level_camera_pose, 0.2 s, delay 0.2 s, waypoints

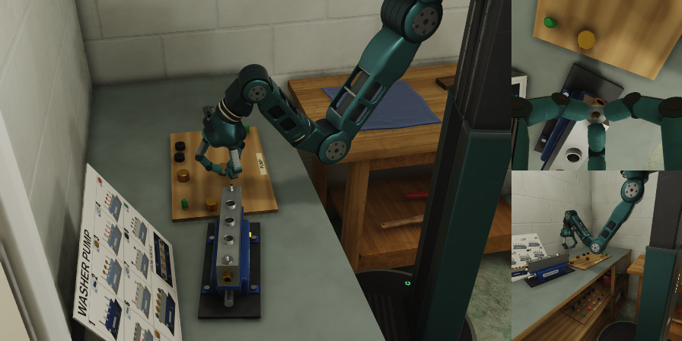R -82 776 1100, 0 100 0, 100 0 -4, 18, tips 0 -18 136, 15 8 136, -14 8 136. Base. Camera 934, -1 57 82, 100 2 0
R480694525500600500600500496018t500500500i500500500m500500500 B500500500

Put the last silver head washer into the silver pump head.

R483693516501600500600499506004t500512492i484493488m515491489
